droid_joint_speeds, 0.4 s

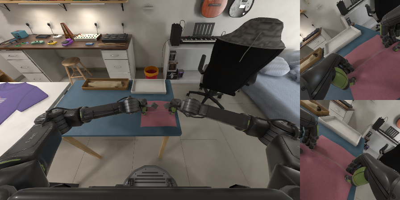R joints 55 48 -76 117 -149 67 -106, 473 -135 796, 2 14 -99, 100 4 2, 10, tips 16 32 125, 21 56 126, 4 58 125, -13 56 122, -27 60 109. L joints 60 31 -81 110 28 -74 79, 474 31 795, 1 -14 -99, -100 10 -2, 17, tips 15 -25 124, 21 -56 125, 4 -58 124, -12 -58 122, -28 -60 110. Torso joints 366. Base. Head 0 49. Camera 99 0 1333, 66 0 -75, 0 -100 0

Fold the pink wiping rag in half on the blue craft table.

[0.00, 0.00, 0.00, 0.00, 0.00, 0.00, 0.00, 1.00, -0.001, 0.012, 0.001, 0.000, -0.014, 0.000, 0.000, -0.013, 0.000, 0.001, -0.016, 0.000, 0.000, -0.016, 0.000, 0.00, 0.00, 0.00, 0.00, 0.00, 0.00, 0.00, 0.89, 0.000, 0.000, 0.000, 0.000, 0.016, -0.001, 0.000, 0.013, 0.000, 0.000, 0.016, 0.000, 0.001, 0.019, -0.001, 0.000, 0.000, 0.000, 0.000, 0.00, 0.00]
